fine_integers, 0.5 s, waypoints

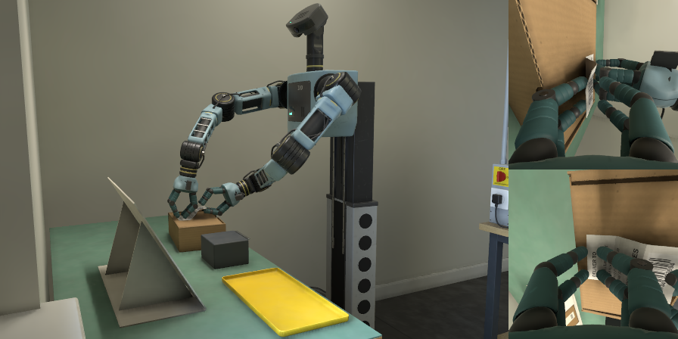R 556 -16 97, 20 0 -98, -98 0 -20, 11, tips 19 -15 131, 19 12 130, -19 12 130, -19 -14 131. L 470 -17 118, 94 -2 -34, 34 0 94, 14, tips 19 15 131, 19 -15 131, -19 -15 131, -19 14 131. Base. Camera 815 1548 456, -32 -94 -13, -95 32 -1
55561,-1607,9745,-21152,21116,-2202,1057,1851,-1457,13112,1857,1220,13009,-1857,1206,13008,-1857,-1396,13074,46965,-1655,11803,14736,14465,10077,1366,1873,1521,13075,1857,-1465,13099,-1857,-1489,13072,-1857,1415,13125,0,0,0

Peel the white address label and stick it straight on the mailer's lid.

55605,-1628,9153,-21145,21099,-2213,2051,1851,-1419,13072,1857,2271,13385,-1857,2206,13408,-1857,-1398,13068,46854,-1658,11760,14747,14473,10071,1723,1873,1656,13119,1857,-1665,13099,-1857,-2138,13161,-1857,1690,13117,4,-24,3
